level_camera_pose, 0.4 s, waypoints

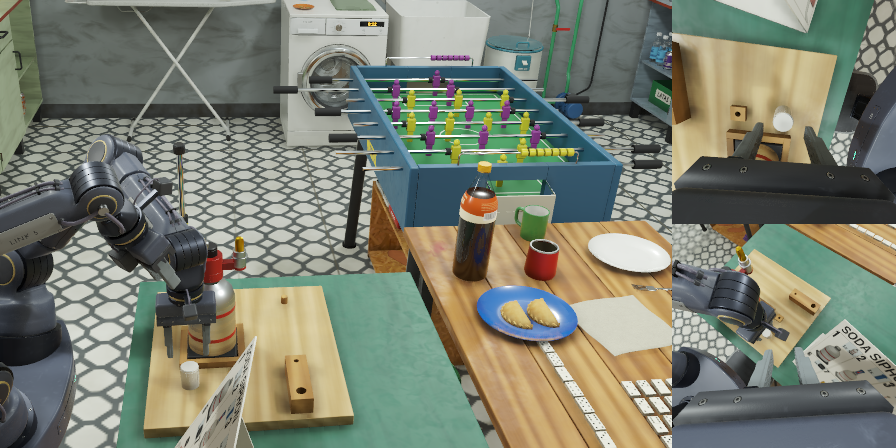R -257 682 1113, 32 87 39, 78 0 -63, 30. L -249 926 1242, -1 100 1, -98 0 -18, 58. Base. Camera 1041, 2 46 89, 100 -5 0
R436671528532587539578500437030 L438731560499600501402500482058 B500500500

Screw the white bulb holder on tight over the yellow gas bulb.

R436670529 L438745561500600500402500481058
